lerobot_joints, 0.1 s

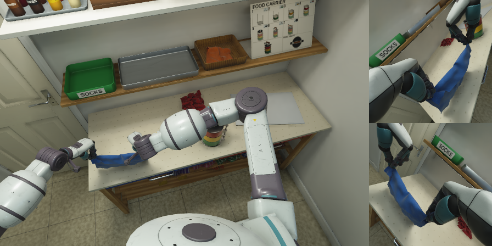R joints 114 21 -108 116 48 -70 89, 626 125 1066, 9 -2 -100, 95 30 8, 0, tips 19 47 155, 27 60 154, 6 60 153. L joints 101 77 -94 112 83 -42 1, 658 361 1064, 9 -1 -100, -82 57 -8, 0, tips 16 -51 153, 29 -56 153, 4 -65 156. Torso joints 531. Base. Camera 49 21 2036, 56 -14 -81, -27 -96 -2
{"right_j1.pos": 114.2, "right_j2.pos": 21.0, "right_j3.pos": -107.8, "right_j4.pos": 115.5, "right_j5.pos": 47.9, "right_j6.pos": -69.9, "right_j7.pos": 89.1, "right_grip.pos": 0, "right_thumb_x.pos": 18.6, "right_thumb_y.pos": 47.1, "right_thumb_z.pos": 154.6, "right_index_x.pos": 26.9, "right_index_y.pos": 59.6, "right_index_z.pos": 153.5, "right_middle_x.pos": 6.1, "right_middle_y.pos": 59.8, "right_middle_z.pos": 153.3, "left_j1.pos": 101.4, "left_j2.pos": 76.9, "left_j3.pos": -94.0, "left_j4.pos": 111.8, "left_j5.pos": 83.1, "left_j6.pos": -41.8, "left_j7.pos": 1.2, "left_grip.pos": 0, "left_thumb_x.pos": 16.3, "left_thumb_y.pos": -50.8, "left_thumb_z.pos": 153.0, "left_index_x.pos": 28.9, "left_index_y.pos": -56.5, "left_index_z.pos": 152.7, "left_middle_x.pos": 3.9, "left_middle_y.pos": -64.6, "left_middle_z.pos": 156.2, "t1.pos": 530.9, "forward.pos": 0.0, "left.pos": 0.0, "turn_left.pos": 0.0}

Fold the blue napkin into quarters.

{"right_j1.pos": 115.7, "right_j2.pos": 23.2, "right_j3.pos": -106.9, "right_j4.pos": 118.5, "right_j5.pos": 49.7, "right_j6.pos": -69.9, "right_j7.pos": 87.0, "right_grip.pos": 1, "right_thumb_x.pos": 24.1, "right_thumb_y.pos": 81.0, "right_thumb_z.pos": 141.2, "right_index_x.pos": 28.8, "right_index_y.pos": 44.0, "right_index_z.pos": 146.3, "right_middle_x.pos": 6.8, "right_middle_y.pos": 52.8, "right_middle_z.pos": 149.5, "left_j1.pos": 102.3, "left_j2.pos": 79.3, "left_j3.pos": -92.9, "left_j4.pos": 117.3, "left_j5.pos": 78.3, "left_j6.pos": -44.9, "left_j7.pos": 9.5, "left_grip.pos": 0, "left_thumb_x.pos": 24.3, "left_thumb_y.pos": -78.5, "left_thumb_z.pos": 141.8, "left_index_x.pos": 28.6, "left_index_y.pos": -43.8, "left_index_z.pos": 147.0, "left_middle_x.pos": 6.5, "left_middle_y.pos": -51.7, "left_middle_z.pos": 149.3, "t1.pos": 531.0, "forward.pos": 0.1, "left.pos": -0.2, "turn_left.pos": 0.0}
